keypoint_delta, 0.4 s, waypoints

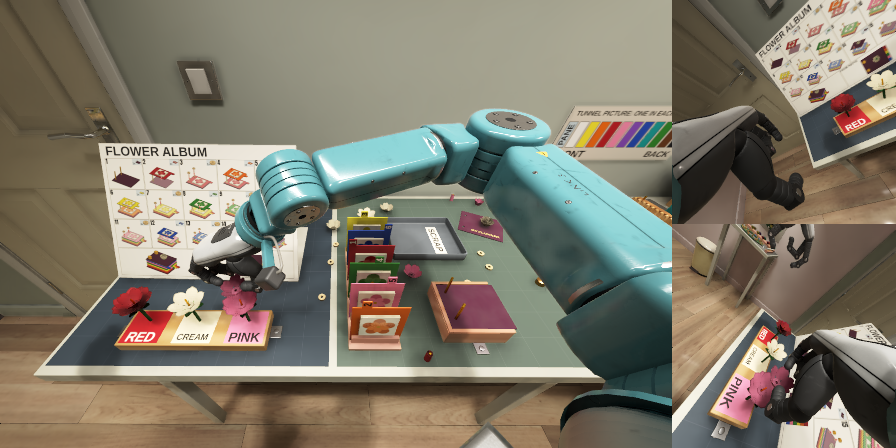R -168 331 234, -7 100 1, -98 -7 16, 18, tips 17 23 106, 17 68 108, 6 44 68. L -466 256 108, 0 100 0, 26 0 -97, 38, tips 15 -11 114, 15 -83 115, 6 -43 74. Base. Head -28 40. Camera 459, 0 64 77, 100 0 0

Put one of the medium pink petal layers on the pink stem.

R502506501493500499502500498t500500500i500499499m500500500 L500500500500500505502500496t500500500i500500500m500500499 B500500500
